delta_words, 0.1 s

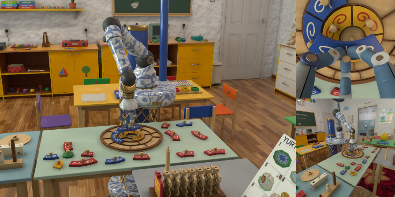R -92 654 1576, 0 100 1, 99 0 -14, 8, tips 0 -10 146, 10 6 147, -12 7 146. Base. Camera 1480, 0 31 95, 100 -1 0

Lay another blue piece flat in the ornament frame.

R right 47 near 10 tipnear 1 ccw 24 tipright 2 close 8t500513493i483490489m515492491 B500500500
